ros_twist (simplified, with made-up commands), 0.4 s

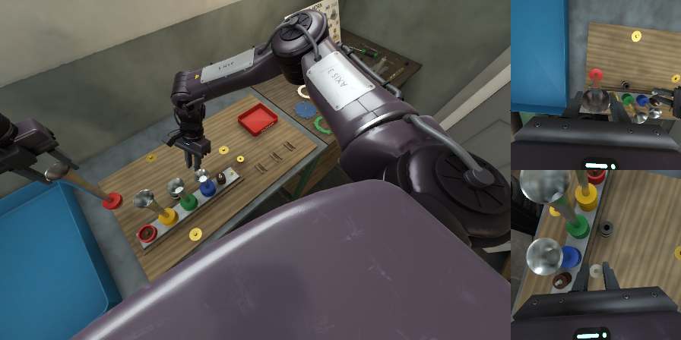R 525 -47 119, -19 33 -92, 88 48 -1, 25. L 546 222 314, -1 0 -100, 15 -99 0, 49. Camera 115 -36 703, 41 -28 -87, -55 -83 0

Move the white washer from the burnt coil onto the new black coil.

right_twist: {linear: {x: 0.012, y: 0.165, z: -0.028}, angular: {x: -0.01, y: 0.00, z: 0.53}}
right_gripper: {position: 0.000}
left_twist: {linear: {x: -0.003, y: 0.002, z: 0.001}, angular: {x: 0.00, y: 0.00, z: 0.00}}
left_gripper: {position: 0.039}
